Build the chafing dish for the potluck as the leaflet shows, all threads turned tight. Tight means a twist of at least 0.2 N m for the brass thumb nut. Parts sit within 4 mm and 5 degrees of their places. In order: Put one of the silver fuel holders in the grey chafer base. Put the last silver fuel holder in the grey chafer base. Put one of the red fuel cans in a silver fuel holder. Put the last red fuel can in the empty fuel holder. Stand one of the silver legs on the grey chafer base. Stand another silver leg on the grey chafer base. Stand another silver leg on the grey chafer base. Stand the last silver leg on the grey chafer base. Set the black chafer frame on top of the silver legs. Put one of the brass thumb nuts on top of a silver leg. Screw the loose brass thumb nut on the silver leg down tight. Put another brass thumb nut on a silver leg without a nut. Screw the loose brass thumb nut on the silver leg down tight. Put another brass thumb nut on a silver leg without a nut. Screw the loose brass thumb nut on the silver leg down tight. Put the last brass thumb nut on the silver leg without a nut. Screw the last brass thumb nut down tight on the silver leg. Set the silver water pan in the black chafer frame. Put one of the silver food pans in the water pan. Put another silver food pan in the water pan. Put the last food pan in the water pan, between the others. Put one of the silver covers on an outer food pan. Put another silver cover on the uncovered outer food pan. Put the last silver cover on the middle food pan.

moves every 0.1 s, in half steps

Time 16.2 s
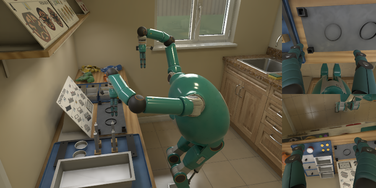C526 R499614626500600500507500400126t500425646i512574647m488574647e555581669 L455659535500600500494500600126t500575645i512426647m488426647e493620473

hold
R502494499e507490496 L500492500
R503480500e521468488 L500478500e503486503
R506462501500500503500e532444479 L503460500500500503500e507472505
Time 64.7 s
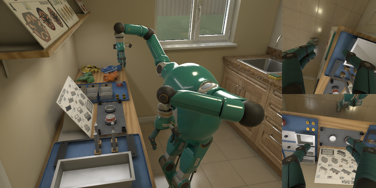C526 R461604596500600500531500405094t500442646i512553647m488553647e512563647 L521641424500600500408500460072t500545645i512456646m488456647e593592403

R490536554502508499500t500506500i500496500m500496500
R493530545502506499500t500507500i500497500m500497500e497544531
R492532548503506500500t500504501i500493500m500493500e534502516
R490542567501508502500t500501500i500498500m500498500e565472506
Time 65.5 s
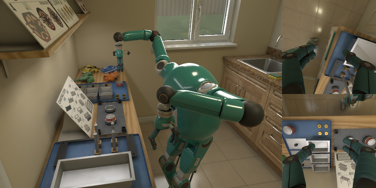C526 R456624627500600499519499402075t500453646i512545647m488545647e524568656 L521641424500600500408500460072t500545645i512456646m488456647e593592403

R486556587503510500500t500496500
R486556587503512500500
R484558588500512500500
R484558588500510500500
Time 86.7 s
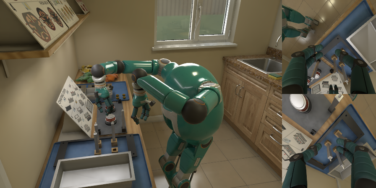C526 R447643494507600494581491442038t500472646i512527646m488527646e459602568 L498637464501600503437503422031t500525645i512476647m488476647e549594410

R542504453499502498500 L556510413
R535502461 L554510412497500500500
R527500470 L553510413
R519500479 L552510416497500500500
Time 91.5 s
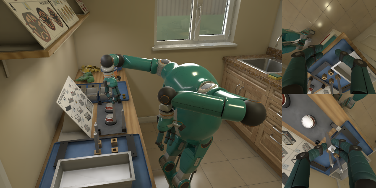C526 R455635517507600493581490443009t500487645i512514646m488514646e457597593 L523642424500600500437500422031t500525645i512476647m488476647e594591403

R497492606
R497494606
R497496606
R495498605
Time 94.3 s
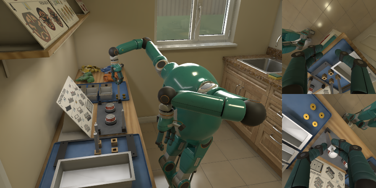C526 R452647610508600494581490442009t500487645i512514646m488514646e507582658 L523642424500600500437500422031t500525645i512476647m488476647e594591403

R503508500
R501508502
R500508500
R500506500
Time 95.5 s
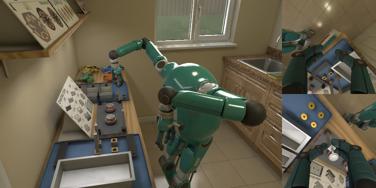C526 R452653610509599493581489442009t500487645i512514646m488514646e507583658 L523642424500600500437500422031t500525645i512476647m488476647e594591403

R499512498
R500510500
R500506500
R500504500
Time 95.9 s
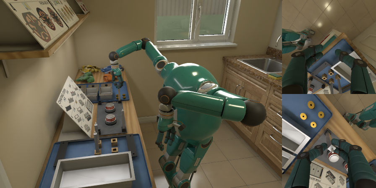C526 R452655610509599493581489442009t500487645i512514646m488514646e506583658 L523642424500600500437500422031t500525645i512476647m488476647e594591403

R500504500
R500504500
R500506500
R500500500
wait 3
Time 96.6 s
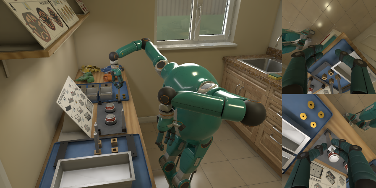C526 R452655610509599493581489442009t500488645i512513646m488514646e506583658 L523642424500600500437500422031t500525645i512476647m488476647e594591403

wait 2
Rt500506498i500495498m500496499
Rt500501500i500499500m500499500
Rt500499500i500501500m500501500
Rt500498500i500502500m500502500
Rt500496500i500503500m500504500
Rt500493500i500506500m500506500
Rt500487500i500513500m500513500
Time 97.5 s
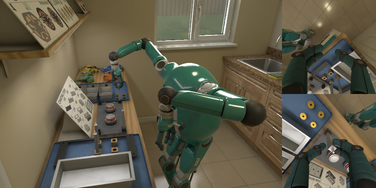C526 R452655610509599493581489442020t500482645i512518647m488519646e506583658 L523642424500600500437500422031t500525645i512476647m488476647e594591403

Ri500510500m500510500
Rm500506500
hold
hold
R500498500
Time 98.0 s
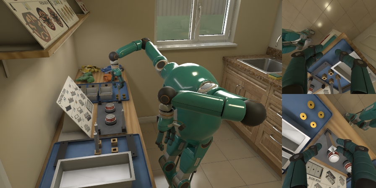C526 R452655610509599493581489442037t500472645i512527647m488527647e506583658 L523642424500600500437500422031t500525645i512476647m488476647e594591403

R500492500
R500480500
R500462500
R500440500
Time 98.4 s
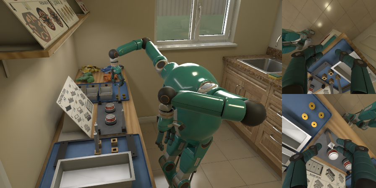C526 R452649610509599493581489442038t500472645i512527647m488527647e507582658 L523642424500600500437500422031t500525645i512476647m488476647e594591403

R500430490
R495436460
R492452427498500501500
R487476405498500504500
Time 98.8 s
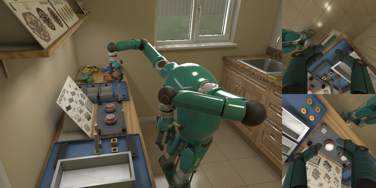C526 R451636599507599493581490442038t500472645i512527647m488527647e501585657 L523642424500600500437500422031t500525645i512476647m488476647e594591403

R485494396498500504500
R486500395498500504500
R486500395497500505500e419536445
R486500395497500505500e424526436
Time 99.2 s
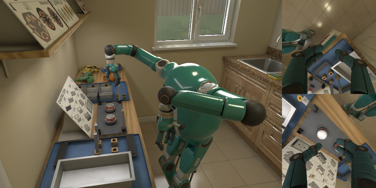C526 R447636576503600491581492442038t500472645i512527647m488527647e483594647 L523642424500600500437500422031t500525645i512476647m488476647e594591403

R486502395497500505500
R486506395
R486504395497500505500
R486506395497500505500
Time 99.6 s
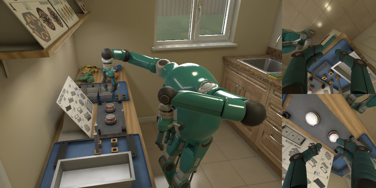C526 R444637553500599490581494442038t500472645i512527647m488527647e468599630 L523642424500600500437500422031t500525645i512476647m488476647e594591403

R486506395497500505500
R486508395497500505500
R488508394497500505500
R486508395497500505500
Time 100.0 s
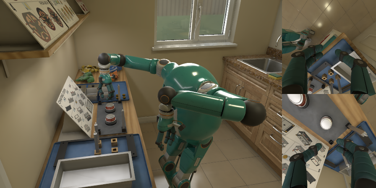C526 R442639530497599488582496442038t500472645i512527647m488527647e459602609 L523642424500600500437500422031t500525645i512476647m488476647e594591403

R486510395497502505500
R486510395497500505500
R488510396495500507500
R486512398495500507500
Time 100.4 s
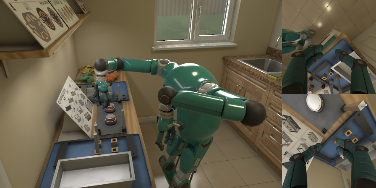C526 R439641507493599486581497442038t500472645i512527647m488527647e456603588 L523642424500600500437500422031t500525645i512476647m488476647e594591403

R487512402497500505500
R488510409497500505500
R489510421
R491510435498500504500
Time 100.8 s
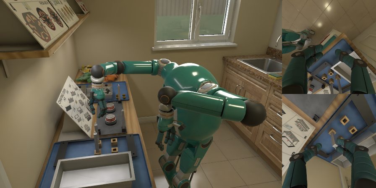C526 R436643488491598485582499442038t500472645i512527647m488527647e458603569 L523642424500600500437500422031t500525645i512476647m488476647e594591403

R492506447498500504500
R495504460
R496502473497500503500
R497502487
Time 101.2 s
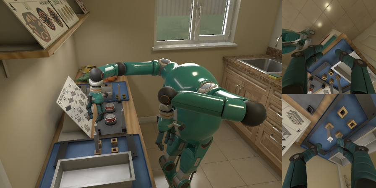C526 R435644480489598483582499442038t500472645i512527647m488527647e461602560 L523642424500600500437500422031t500525645i512476647m488476647e594591403

hold
hold
R500518500
R500536497500502500500
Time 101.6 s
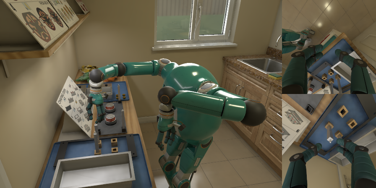C526 R435647480489598483581499442038t500472645i512527647m488527647e461603560 L523642424500600500437500422031t500525645i512476647m488476647e594591403

R500546497
R502544499
R501538502
R500526500
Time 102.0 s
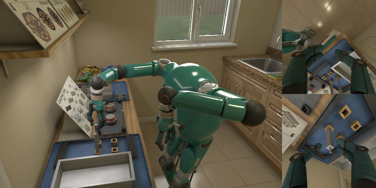C526 R435656479488598483581499442038t500472645i512527647m488527647e461608561 L523642424500600500437500422031t500525645i512476647m488476647e594591403

R500514500
hold
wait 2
Rt500508500i500492500m500492500
Rt500512500i500488500m500488500
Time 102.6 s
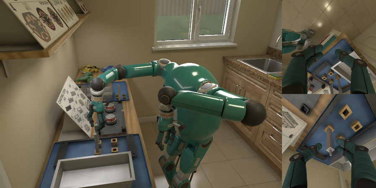C526 R435657479489598483581499442036t500473645i512526647m488526647e461609561 L523642424500600500437500422031t500525645i512476647m488476647e594591403

Rt500512500i500488500m500488500
Rt500501500i500499500m500499500
Rt500505499i500496499m500496499
Rt500501500i500499500m500499500
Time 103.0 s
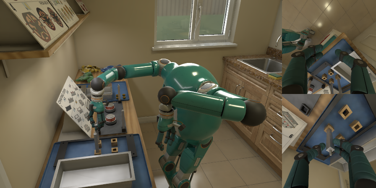C526 R435657479489598483581499442018t500482645i512518647m488517647e461609561 L523642424500600500437500422031t500525645i512476647m488476647e594591403

Rt500506498i500495499m500495499
Rt500508497i500493498m500493498
Rt500500501i500500501m500500501
Rt500503499i500498499m500498499
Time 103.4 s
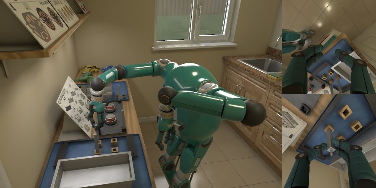C526 R435657479488598483581499442012t500485645i512515647m488514647e461609561 L523642424500600500437500422031t500525645i512476647m488476647e594591403

Rt500507497i500495498m500495498
Rt500510496i500492497m500492497
R500492500
R500476500
R500452500
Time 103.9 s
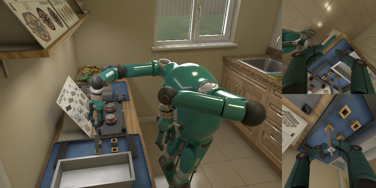C526 R435653479488598483581499442009t500487645i512514646m488513646e461608561 L523642424500600500437500422031t500525645i512476647m488476647e594591403

R500434503
R497432521
R492444556
R486464584
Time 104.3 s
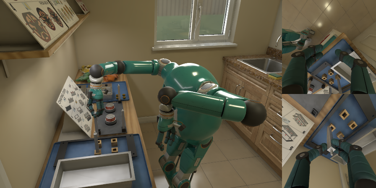C526 R434640487488598483581500442009t500487645i512514646m488513646e460601565 L523642424500600500437500422031t500525645i512476647m488476647e594591403

R483484599
R484496604
R484500604
R484500604
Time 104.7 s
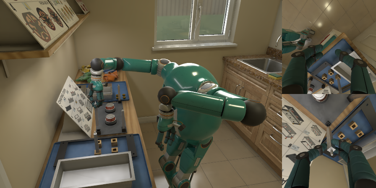C526 R430639510488598483581499441009t500487645i512514646m488513646e456602587 L523642424500600500437500422031t500525645i512476647m488476647e594591403

R484500604
R484500604
R484500604
R484500604
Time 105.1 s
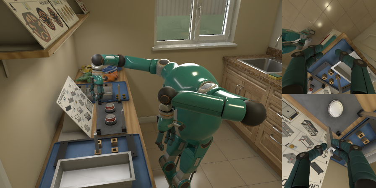C526 R427639533488598483581499442009t500487645i512514646m488513646e458603607 L523642424500600500437500422031t500525645i512476647m488476647e594591403

R483498602
R483498602
R484500604
R484500604
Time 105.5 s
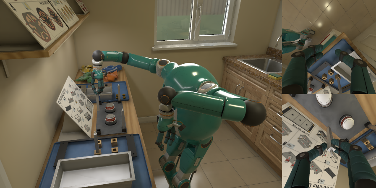C526 R423639555489598483581499442009t500487645i512514646m488513646e465602625 L523642424500600500437500422031t500525645i512476647m488476647e594591403

R484498604
R483498602
R481500603
R484500604
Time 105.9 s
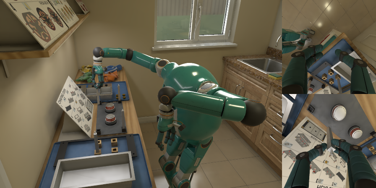C526 R419639578489598483581499442009t500487644i512514646m488513646e474600639 L523642424500600500437500422031t500525645i512476647m488476647e594591403

R484500601501500502500
R485500595
R487500585
R489508569
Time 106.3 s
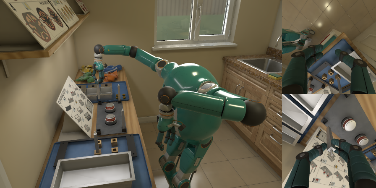C526 R416639598488598483581499442009t500487645i512514646m488513646e483596648 L523642424500600500437500422031t500525645i512476647m488476647e594591403

R491522552
R494530533
R497530515
R499522506
